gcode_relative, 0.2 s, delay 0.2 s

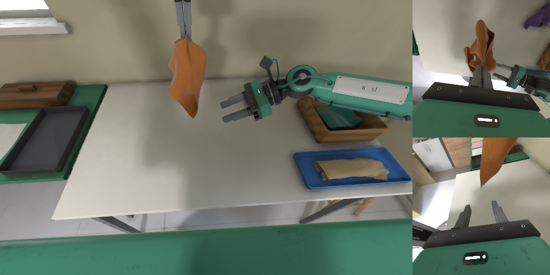R 501 -83 204, -1 89 -45, 100 1 0, 50. L 591 22 392, 0 -1 -100, 1 -100 1, 3. Head -3 53. Camera 129 -5 572, 60 -3 -80, -5 -100 0

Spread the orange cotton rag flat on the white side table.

T1 G91 G1 X0.0 Y0.1 Z0.0
T2 G91 G1 X0.0 Y0.1 Z0.0 A0.0 B0.0 C0.0 S0.0
